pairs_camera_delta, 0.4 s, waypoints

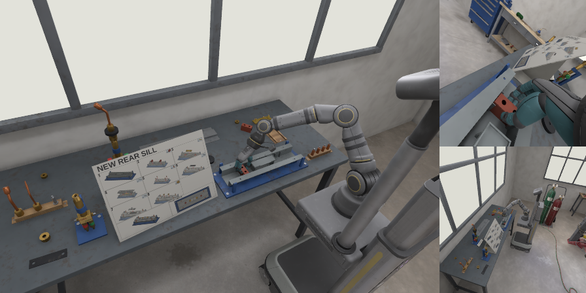R 107 103 1241, 0 80 60, -87 30 -39, 19, tips 13 24 104, 19 55 105, 6 55 105. Base. Camera 960, 7 -74 -67

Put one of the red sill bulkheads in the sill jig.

position x=+0 y=+0 z=+0 grip=-4 thumb thumb_x=+0 thumb_y=-1 thumb_z=+0 index index_x=+0 index_y=+1 index_z=+0 middle middle_x=+0 middle_y=+1 middle_z=+0 | base forward=+0 left=+0 turn_left=+0.0
